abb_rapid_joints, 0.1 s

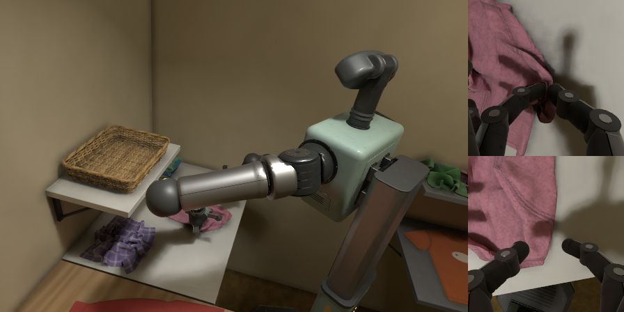R joints 8 -2 -22 100 -48 -85 138, 500 17 893, 31 19 -93, 40 -92 -6, 33, tips 0 -27 145, 23 102 129, 0 24 147, -23 100 131. L joints 71 60 -112 111 -35 -16 70, 448 221 866, 20 -32 -93, -48 80 -37, 0, tips 0 10 145, 23 -79 145, 0 -7 148, -23 -83 144. Torso joints 865. Base. Camera -250 872 1833, 56 -64 -53, -69 -71 13
T_ROB_R: MoveAbsJ [7.8,-2.5,-22.5,99.5,-47.7,-84.6,138.2], vmax, fine, tool0;
T_ROB_R: g_MoveTo 33.1;
T_ROB_R: Set_thumb [0.0,-26.7,144.8];
T_ROB_R: Set_index [23.0,102.5,129.3];
T_ROB_R: Set_middle [0.0,24.2,146.8];
T_ROB_R: Set_ring [-23.0,100.3,131.2];
T_ROB_L: MoveAbsJ [71.4,59.8,-111.5,110.7,-34.6,-15.6,70.1], vmax, fine, tool0;
T_ROB_L: g_MoveTo 0.0;
T_ROB_L: Set_thumb [0.0,9.5,145.5];
T_ROB_L: Set_index [23.0,-78.9,145.0];
T_ROB_L: Set_middle [0.0,-7.0,148.0];
T_ROB_L: Set_ring [-23.0,-83.3,143.5];
Set_torso [864.8];
Set_base [0.0,0.0,0.0];

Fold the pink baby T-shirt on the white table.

T_ROB_R: MoveAbsJ [11.2,-6.1,-18.2,93.1,-52.5,-84.8,131.5], vmax, fine, tool0;
T_ROB_R: g_MoveTo 21.3;
T_ROB_R: Set_thumb [0.0,-23.4,143.8];
T_ROB_R: Set_index [23.0,102.8,129.4];
T_ROB_R: Set_middle [0.0,18.3,144.8];
T_ROB_R: Set_ring [-23.0,101.6,129.5];
T_ROB_L: MoveAbsJ [71.4,59.8,-111.6,110.6,-34.6,-15.5,70.0], vmax, fine, tool0;
T_ROB_L: Set_thumb [0.0,-21.3,127.0];
T_ROB_L: Set_index [23.0,-79.0,144.9];
T_ROB_L: Set_middle [0.0,37.7,114.2];
T_ROB_L: Set_ring [-23.0,-88.0,139.6];
